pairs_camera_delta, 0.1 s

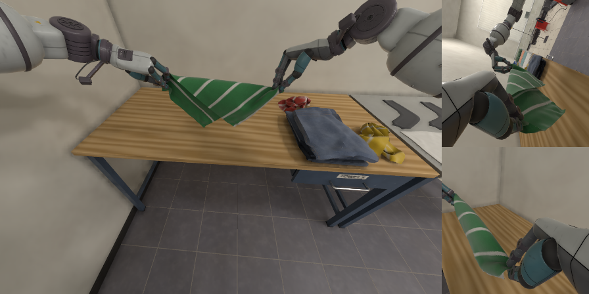R 214 -226 539, -40 72 57, -46 -69 56, 0, tips 21 47 153, 32 63 155, 5 59 153. L -220 -246 567, 38 14 92, -93 2 38, 0, tips 21 -48 154, 31 -61 154, 5 -58 153. Base. Head 5 45. Camera 1327, 0 -71 -71

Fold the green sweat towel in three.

R: position x=+4 y=+24 z=-18 rotation rx=+0.0 ry=-0.4 rz=-1.1 grip=+1 thumb thumb_x=+4 thumb_y=+31 thumb_z=-13 index index_x=-3 index_y=-19 index_z=-9 middle middle_x=+2 middle_y=-8 middle_z=-4 | L: position x=+5 y=+24 z=-19 rotation rx=-2.0 ry=-0.4 rz=+1.8 thumb thumb_x=+4 thumb_y=-31 thumb_z=-13 index index_x=-3 index_y=+20 index_z=-9 middle middle_x=+2 middle_y=+8 middle_z=-4 | base forward=+0 left=+0 turn_left=+0.0
